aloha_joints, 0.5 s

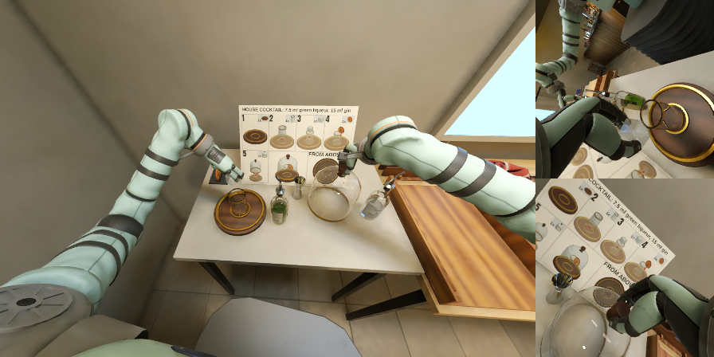R joints 68 50 -52 109 79 -97 94, 534 -114 183, 0 8 -100, 100 8 0, 21, tips 13 22 104, 19 56 105, 4 55 105. L joints 37 39 -4 103 128 -126 -30, 466 219 155, 30 -9 -95, 31 95 1, 28, tips 13 -19 104, 17 -59 105, 3 -60 105. Torso joints 279. Base. Head 13 43. Camera 121 18 565, 65 16 -74, 22 -98 -2
[0.638, 0.682, -0.062, 1.795, 2.232, -2.201, -0.520, 0.35, 0.013, -0.019, 0.104, 0.017, -0.059, 0.105, 0.003, -0.060, 0.105, 1.190, 0.877, -0.913, 1.899, 1.378, -1.687, 1.646, 0.26, 0.013, 0.022, 0.104, 0.019, 0.056, 0.105, 0.004, 0.055, 0.105, 0.279, 0.000, 0.000, 0.000, 0.218, 0.751]

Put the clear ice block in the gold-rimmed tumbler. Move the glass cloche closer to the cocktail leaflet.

[0.568, 0.678, -0.089, 1.913, 2.232, -2.170, -0.505, 0.17, 0.014, -0.036, 0.100, 0.018, -0.047, 0.102, 0.003, -0.054, 0.103, 1.187, 0.877, -0.914, 1.900, 1.374, -1.685, 1.646, 0.07, 0.015, 0.038, 0.099, 0.018, 0.044, 0.101, 0.003, 0.051, 0.103, 0.279, 0.000, 0.000, 0.000, 0.217, 0.750]
